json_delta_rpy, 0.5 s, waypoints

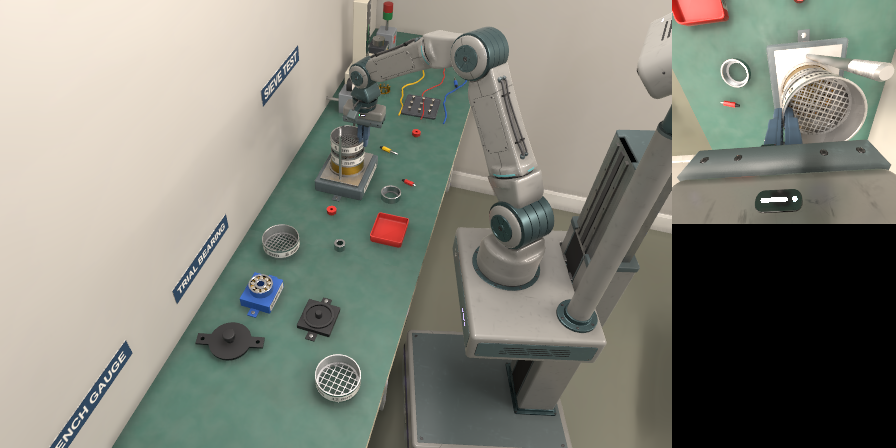R 426 -380 953, 0 0 -100, 96 -27 0, 3. Base. Camera 430 909 1927, 4 -70 -71, -100 -5 -1

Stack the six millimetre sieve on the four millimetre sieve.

{"arm": {"position": {"x": 0.2, "y": -1.0, "z": -6.3}, "rotation": {"roll": 0.0, "pitch": -0.1, "yaw": 0.0}, "grip": 0.00}, "base": {"forward": 0.2, "left": 0.0, "turn_left": 0.0}}
